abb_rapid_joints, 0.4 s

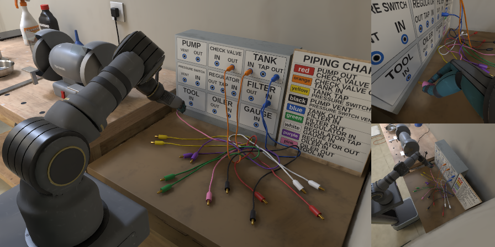R joints 0 65 46 77 83 -74 4, 620 154 62, 66 13 -74, -1 -98 -18, 3, tips 16 28 105, 13 48 106, 6 38 53. Torso joints 544. Base. Camera -118 -407 550, 69 51 -51, 59 -81 -1
MoveAbsJ [0.2,64.9,45.9,77.3,82.6,-73.9,3.8], vmax, fine, tool0;
g_MoveTo 2.8;
Set_thumb [15.9,27.5,105.0];
Set_index [13.3,47.5,106.3];
Set_middle [5.7,38.3,52.7];
Set_torso [544.1];
Set_base [0.0,0.0,0.0];

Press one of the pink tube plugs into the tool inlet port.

MoveAbsJ [-0.7,66.4,45.4,74.1,82.4,-73.5,2.3], vmax, fine, tool0;
g_MoveTo 0.0;
Set_thumb [15.9,39.5,102.0];
Set_index [15.3,34.5,102.3];
Set_middle [5.7,37.6,53.3];
Set_base [0.1,0.0,0.0];
